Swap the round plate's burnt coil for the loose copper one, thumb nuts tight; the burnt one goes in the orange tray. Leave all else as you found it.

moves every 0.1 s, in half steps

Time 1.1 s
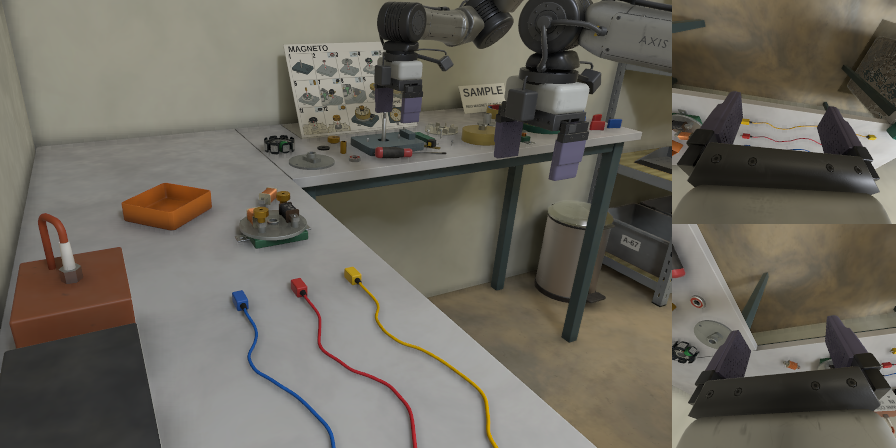C524 R530561524500600500543500410094e585517584 L566555423500600500543500410094e633514376

hold
B504500505
B513500517
B527500534
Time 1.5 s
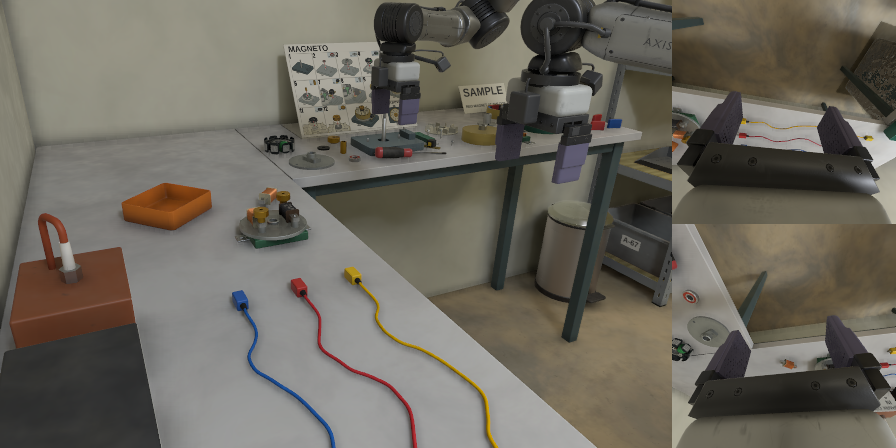C524 R528562521500600500544500410094e581517582 L566556421500600500545500410094e633514375

B540499550
B550497562
B556495570
B558493572
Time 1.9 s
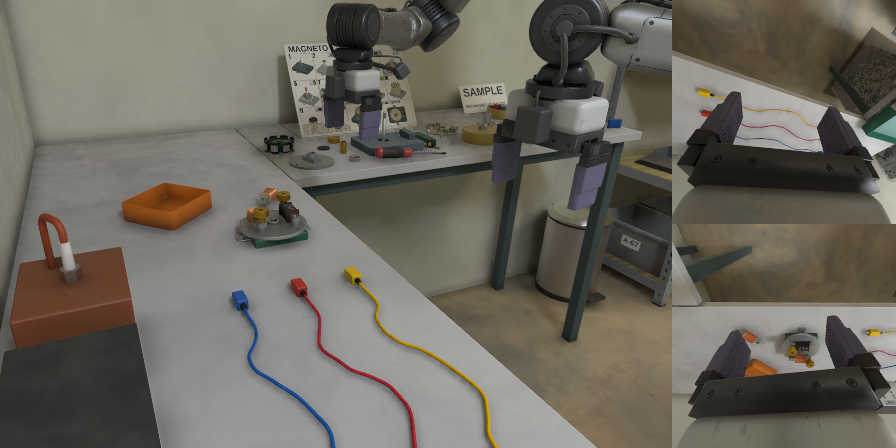C524 R502561485500600500561500421094e549517559 L559555394500600500561500421094e634514364

B554490569
B547488562
B538489551
B526491535
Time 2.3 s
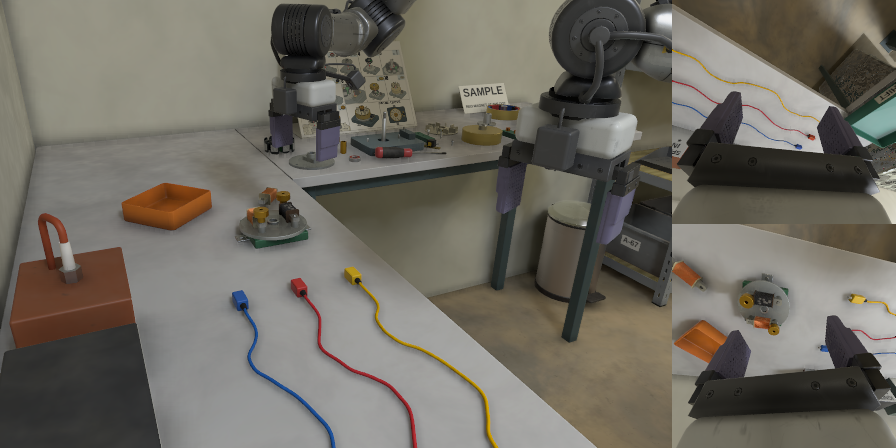C524 R485561454500600500573500432094e516517533 L556555374500600500573500432094e636514356

B513495518
hold
hold
hold
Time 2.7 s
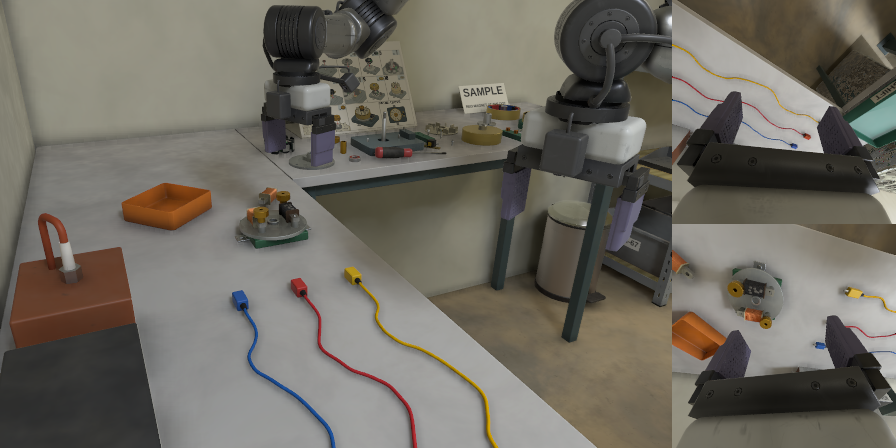C524 R484562451500600500574500433094e511517528 L557555372500600500575500433094e636514355

hold
hold
hold
hold
hold
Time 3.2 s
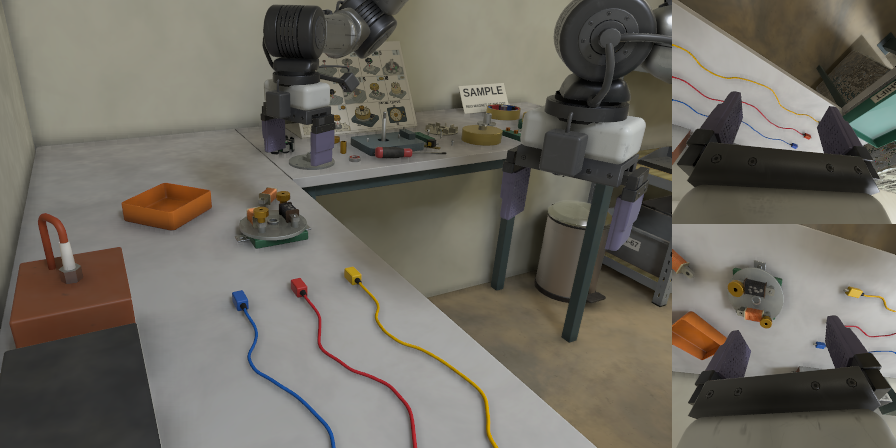C524 R484561451500600500574500433094e511517528 L556555372500600500575500433094e636514355

R500498500e498506500 L500498500e500506498
Re496512502 Le498512496
Re494516502 Le496516494
Re492520502 Le496518492
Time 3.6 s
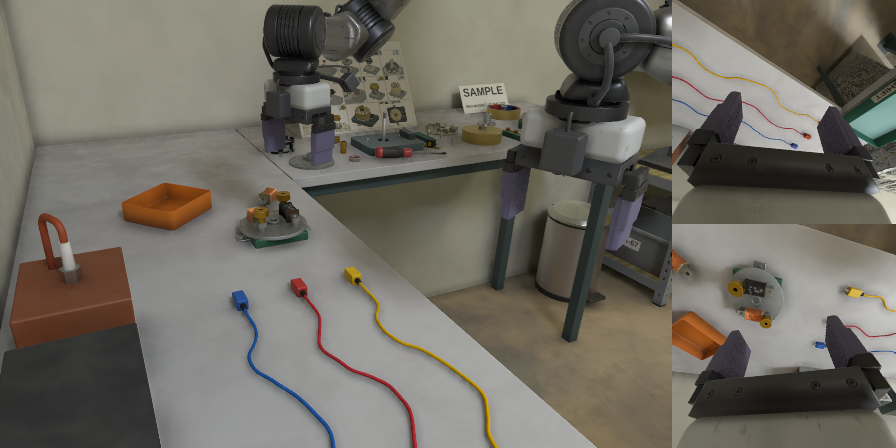C524 R484561451500600500574500433094e511519528 L557555372500600500575500433094e636516355

Re490524502 Le494524492
Re488528500 Le494528492
R500498500e488530500 Le492530492
Re488532500 Le492530490
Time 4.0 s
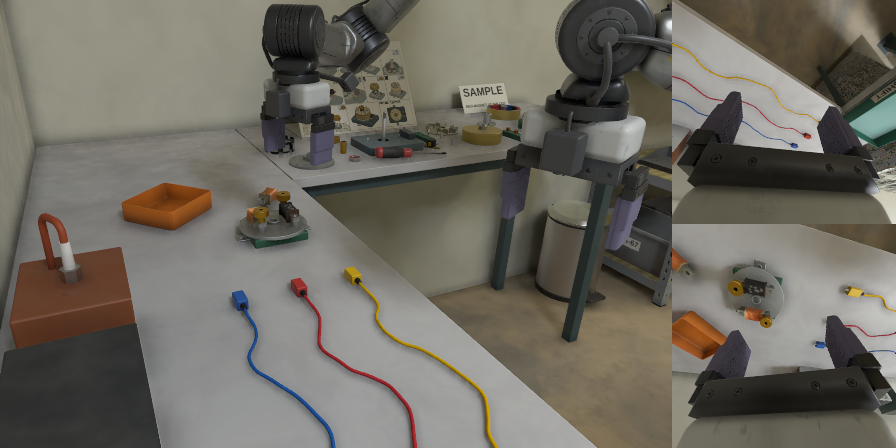C524 R484561451500600500574500433094e508524528 L556555372500600500575500433094e635522353

Re488534498 Le490530490
Re488534498 Le490530490
Re488532496 Le490530492
Re488530496 Le490528492
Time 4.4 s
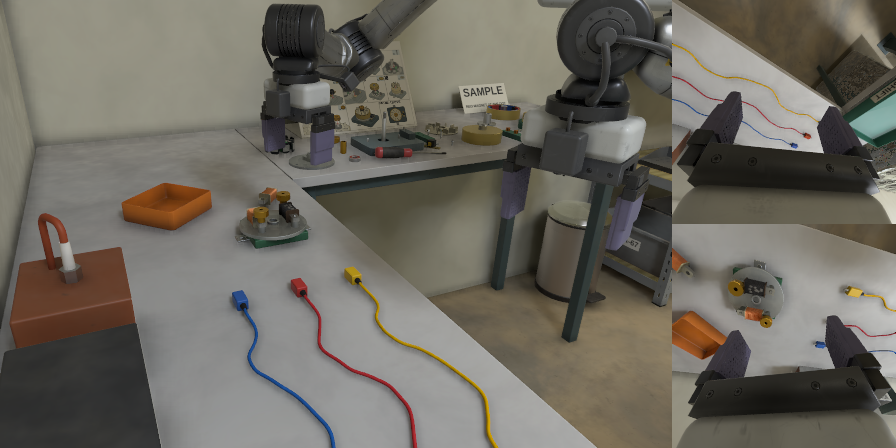C524 R484561451500600500574500433094e506531528 L556555372500600500575500433094e633528351

R500502500e490528496 Le490524494
Re492524496 L500502500e492522496
Re494518496 Le494516496
Re494514498 Le494512496
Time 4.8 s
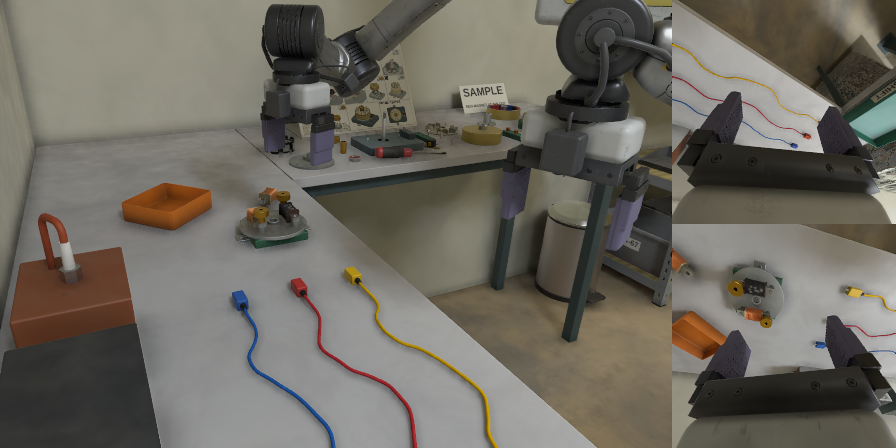C524 R484561451500600500574500433094e504536527 L557555372500600500575500433094e632532350

hold
hold
hold
hold
hold
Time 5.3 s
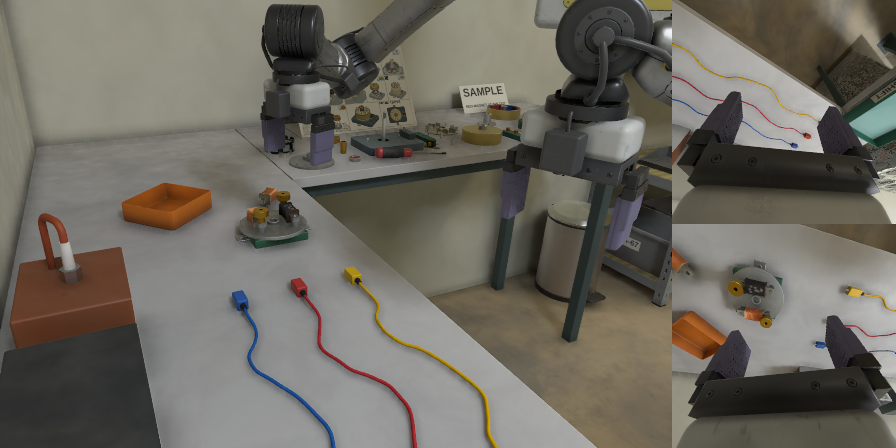C524 R484561451500600500574500433094e504537527 L556555372500600500575500433094e631533349

R496510510500516500460e494486516
R490518524500532500460e487468536
R479534548500540500460e493460558
R471548564500540500460e511470564
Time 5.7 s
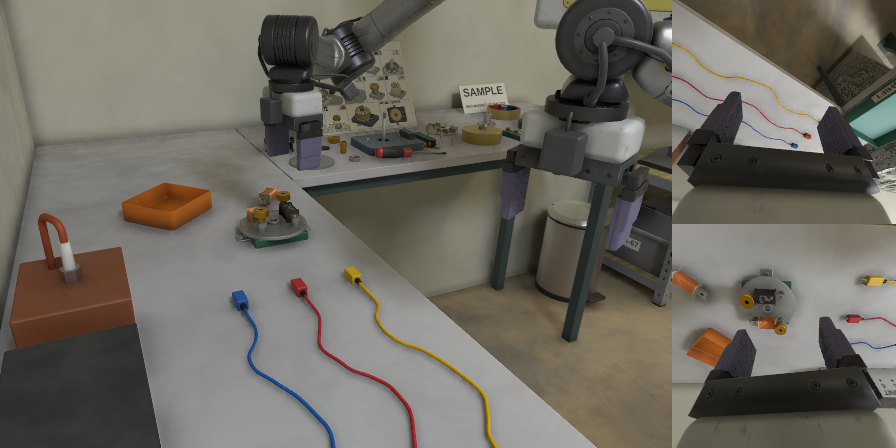C524 R481566458500600500558500419074e502532534 L556555372500600500575500433094e631533349

R469558572500540500462
R471560568500540500500
R479552550500538500500
R490538528500534500500
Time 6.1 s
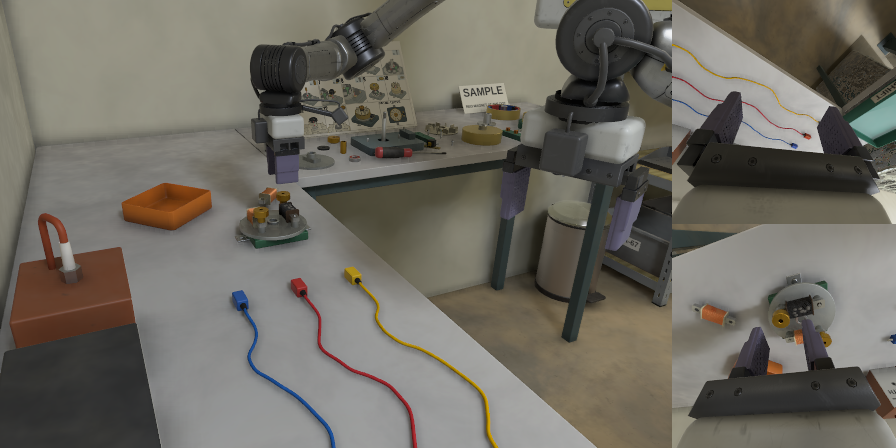C524 R476578470500600500533500406041e508530544 L556555372500600500575500433094e631533349

R496522508500522500500
R500510500
hold
R500500500
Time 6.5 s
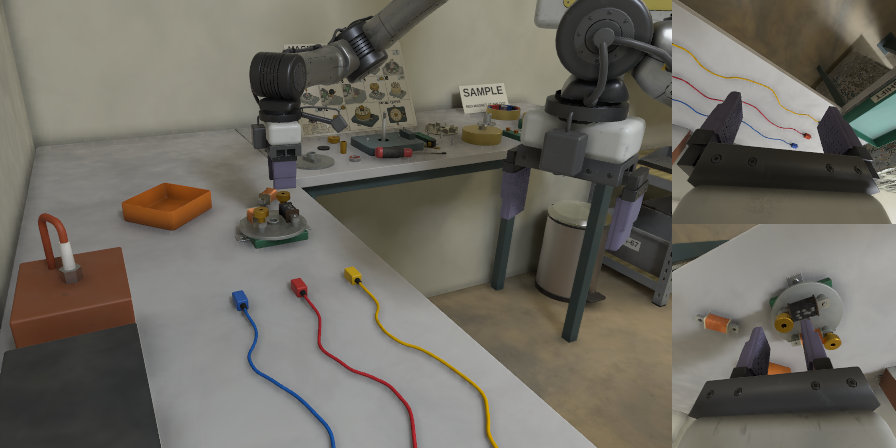C524 R475580470500600500527500404041e509532544 L556555372500600500575500433094e631533349

hold
hold
R500508500500514500493
R500516500500530500500
R502528500500538500500
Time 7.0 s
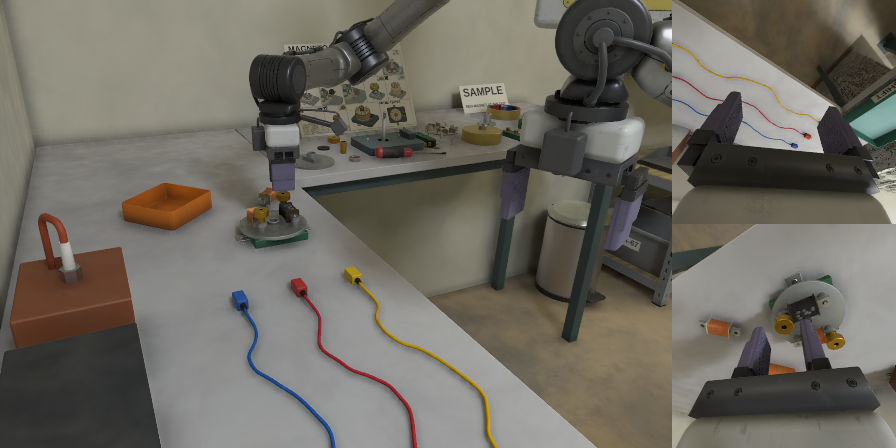C524 R475581470500600500517500402034e511534544 L556555372500600500575500433094e631533349

R502532500500540502500
R500528500500540502500
R500520500500536500500
R500510500500522500500
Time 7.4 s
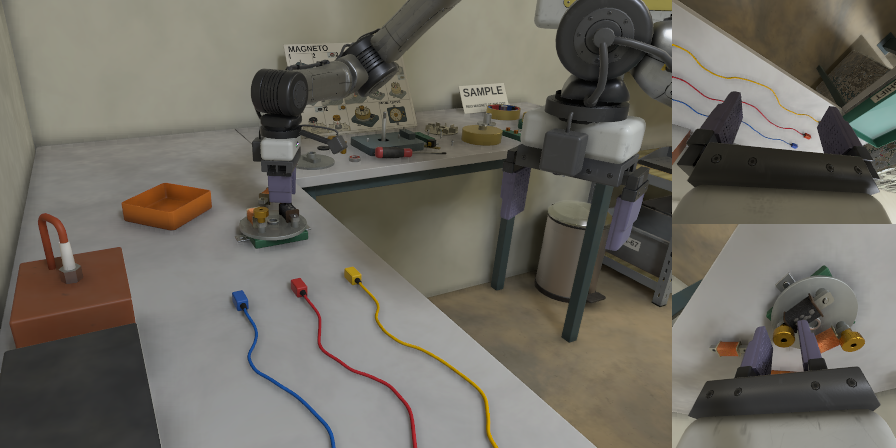C524 R475587470500600500489500401034e515539542 L557555372500600500575500433094e631533349

hold
hold
R500500502500500500466
R500500500
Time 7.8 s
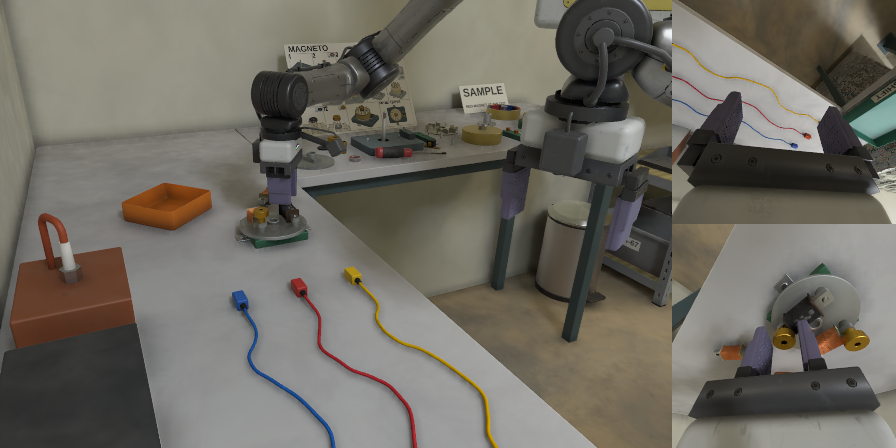C524 R476587470500600500486500401034e516540542 L556555372500600500575500433094e631533349

hold
hold
hold
hold
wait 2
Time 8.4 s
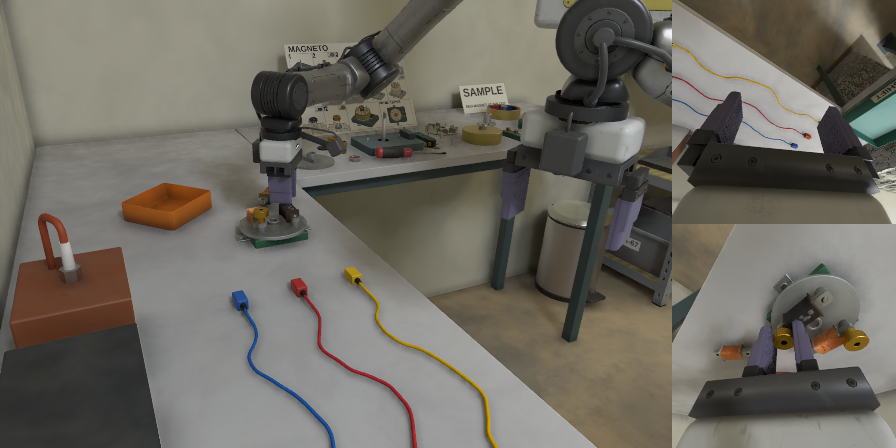C524 R476587470500600500486500401023e516540541 L556555372500600500575500433094e631533349

R500500500500454500500
R500500500500410500500
R500500500500388500500
R500500500500386500500
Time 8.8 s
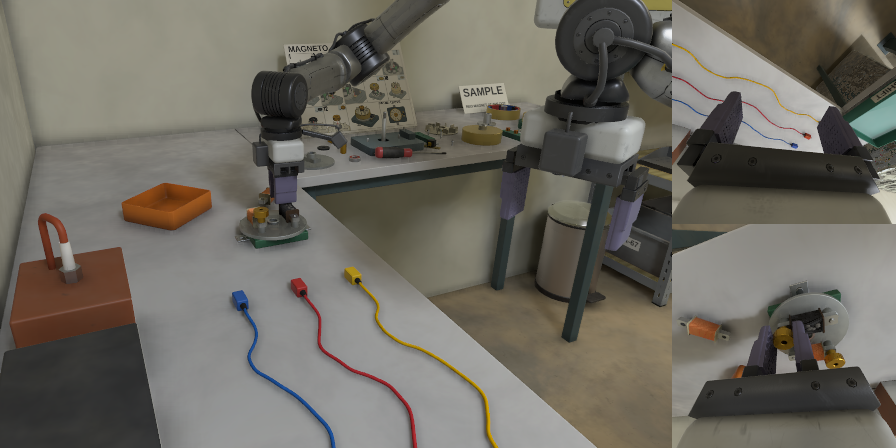C524 R476587470500600500536500407023e510533544 L556555372500600500575500433094e631533349

R500500500500384500500
R500500500500386500500
R500500500500386500500
R500500500500386500500
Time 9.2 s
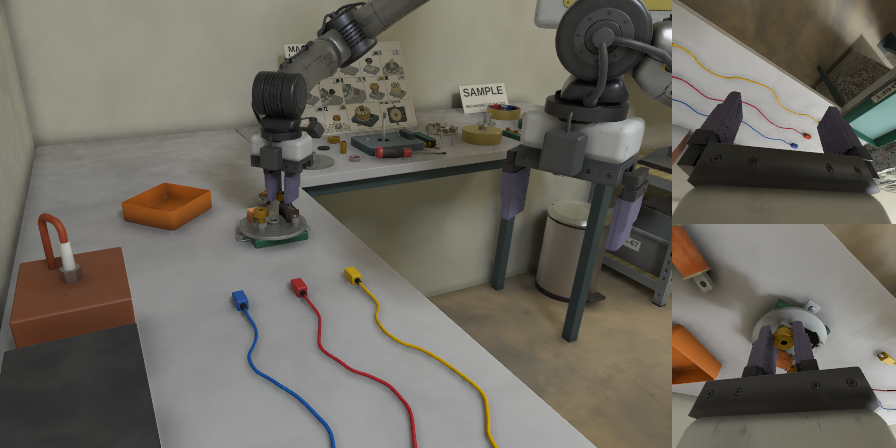C524 R476587470500600500596500472023e504524545 L556555372500600500575500433094e631533349

R500500502500384500500
R498500502500386500500
R498500502500386500500
R498500500500386500500
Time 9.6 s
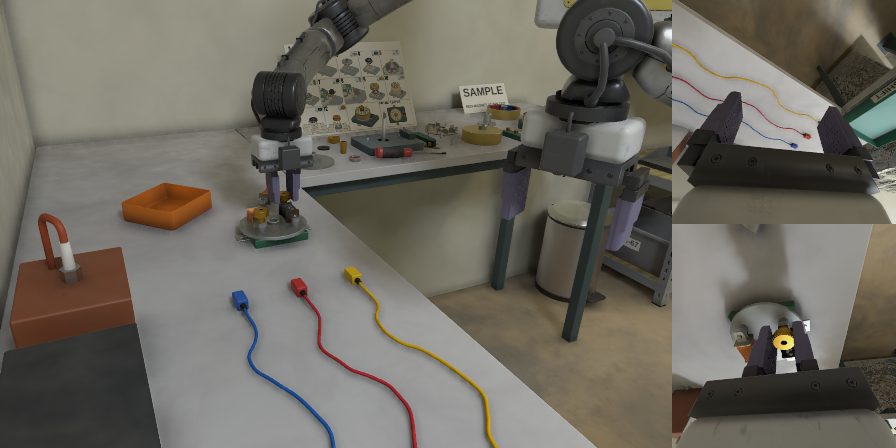C524 R476587470500600500591500542023e499518545 L557555372500600500575500433094e631533349

R498500500500386500500
R498500502500386500500
R498500502500386500500
R498502500500386500500
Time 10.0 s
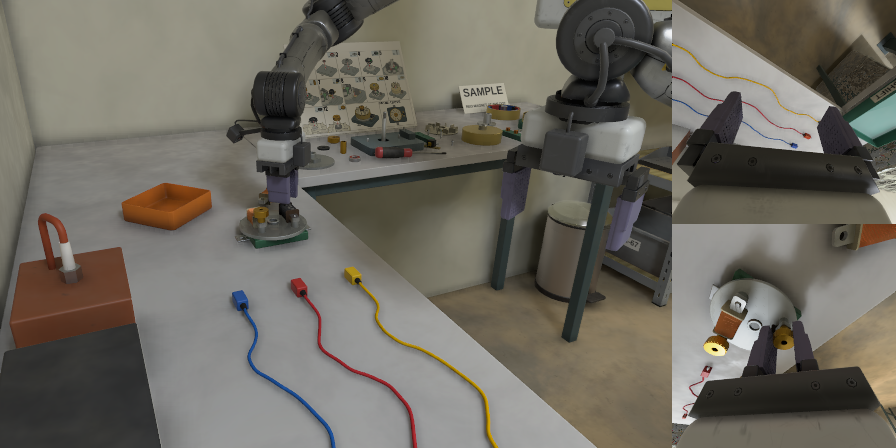C524 R476587470500600500522500598023e496513544 L557555372500600500575500433094e631533349

R498502500500386500500
R498502500500386500500
R498502500500386500500
R498502500500386500500
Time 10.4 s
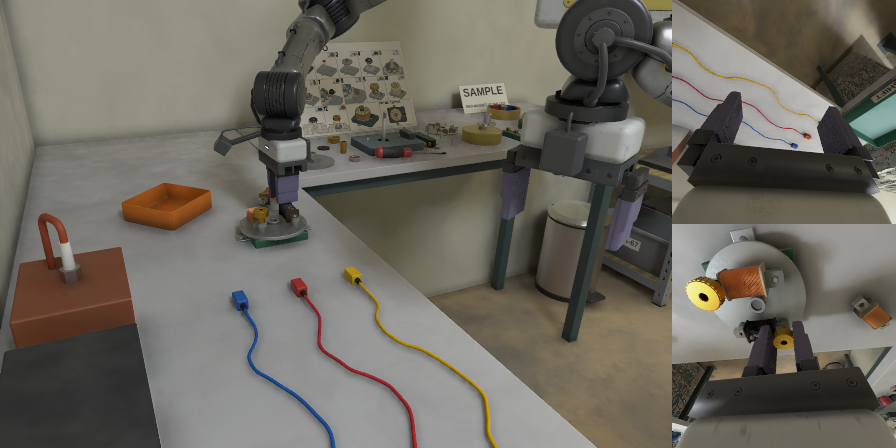C524 R476587470500600500444500583023e494510544 L557555372500600500575500433094e631533349

R498502500500386500500
R498502500500392500510
R498502500500430500508
hold
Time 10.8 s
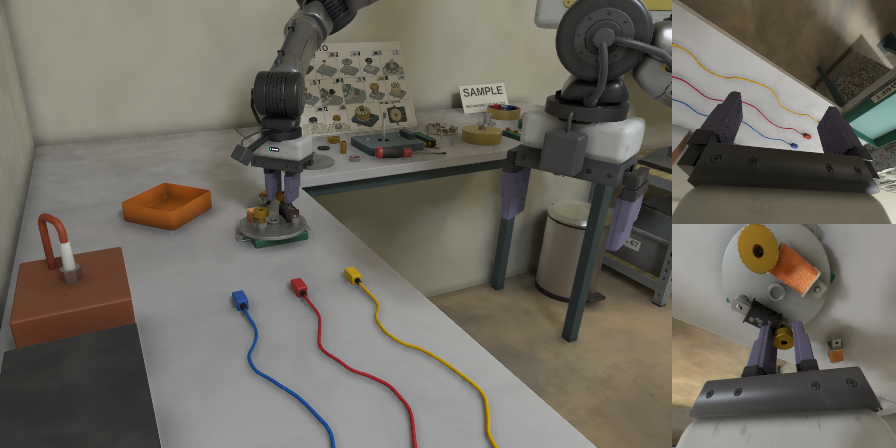C524 R476587470500600500406500535023e493508543 L557555372500600500575500433094e631533349

hold
hold
hold
R502500500500508500500
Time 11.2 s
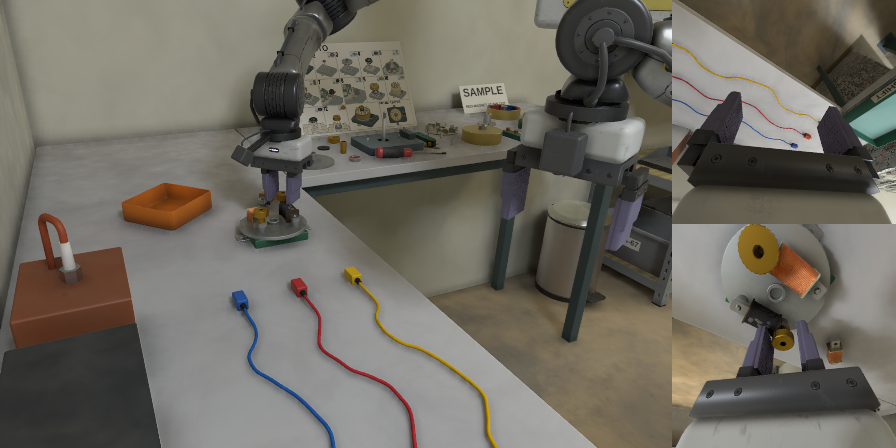C524 R475587470500600500406500535031e493508543 L556555372500600500575500433094e631533349

R500500500500546500500
R500500500500588500500e510516504
R500500500500612500500
R502500500500616500500
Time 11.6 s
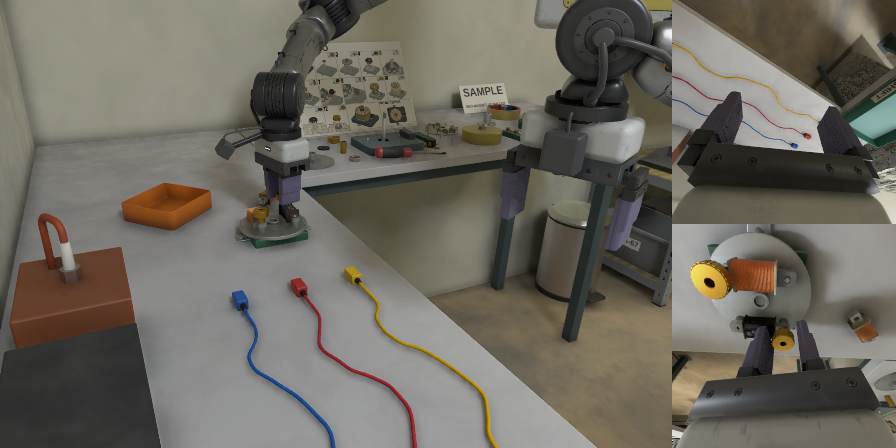C524 R476587470500600500444500583031e494511544 L557555372500600500575500433094e631533349

R500498500500616500500
R498500500500618500500
R500500500500618500500
R500502500500616500500
